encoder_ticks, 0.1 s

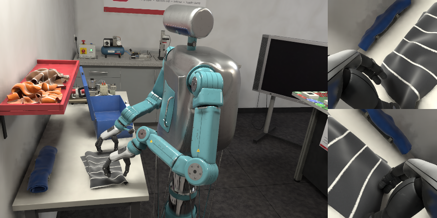R joints 11 27 -50 112 -8 -73 57, 380 -123 17, 3 0 -100, 100 1 3, 53, tips 15 12 125, 21 79 125, 4 79 125. L joints 7 33 -51 125 -9 -76 55, 346 128 53, 7 0 -100, -99 9 -7, 50, tips 15 -14 125, 22 -79 125, 4 -79 125. Torso joints 440. Base. Camera 405 1156 768, -21 -90 -37, -98 20 6
2173,2357,1478,3323,1958,1221,2691,53,15,12,125,21,79,125,4,79,125,2130,2420,1473,3467,1946,1185,2674,50,15,-14,125,22,-79,125,4,-79,125,440,0,0,2048

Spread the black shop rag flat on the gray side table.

2172,2357,1478,3321,1953,1225,2694,50,15,14,125,21,80,126,4,79,125,2130,2417,1473,3464,1944,1184,2676,50,15,-14,125,22,-79,125,4,-80,125,440,0,0,2048
